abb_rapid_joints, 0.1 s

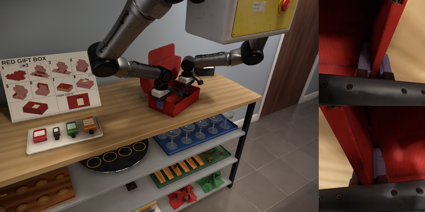R joints 20 24 -55 83 31 -78 25, 414 -157 25, 0 -1 -100, -33 94 -1, 9. L joints 42 25 -99 94 41 -69 102, 329 73 40, 0 0 -100, -33 94 0, 9. Torso joints 620. Base. Camera -481 600 622, 72 -46 -52, -53 -85 2
T_ROB_R: MoveAbsJ [20.4,24.1,-54.5,82.7,30.9,-77.6,25.2], vmax, fine, tool0;
T_ROB_R: g_MoveTo 9.2;
T_ROB_L: MoveAbsJ [41.7,24.6,-98.7,94.1,41.0,-69.2,102.2], vmax, fine, tool0;
T_ROB_L: g_MoveTo 8.8;
Set_torso [620.5];
Set_base [0.0,0.0,0.0];

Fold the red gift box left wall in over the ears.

T_ROB_R: MoveAbsJ [20.1,24.0,-54.7,82.6,30.9,-77.1,25.0], vmax, fine, tool0;
T_ROB_R: g_MoveTo 6.9;
T_ROB_L: MoveAbsJ [40.5,23.9,-98.8,91.5,40.0,-67.1,101.6], vmax, fine, tool0;
T_ROB_L: g_MoveTo 6.9;
Set_torso [619.1];
Set_base [0.0,-0.1,0.0];
